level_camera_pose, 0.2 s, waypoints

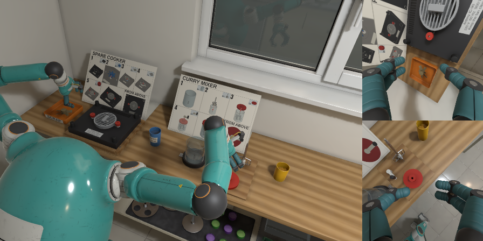R 248 843 808, 43 88 18, 39 0 -92, 45, tips 0 -32 130, 12 31 131, -12 30 131. L -467 855 1200, 10 89 44, -21 45 -87, 70, tips 0 44 144, 12 -43 145, -12 -44 145. Base. Camera 1043, 4 63 78, 100 -6 0
R562711452543588518539500408045t500500500i500500500m500500500 L383714550510589544479545413070t500500500i500500500m500500500 B500500500

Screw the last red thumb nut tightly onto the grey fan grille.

done
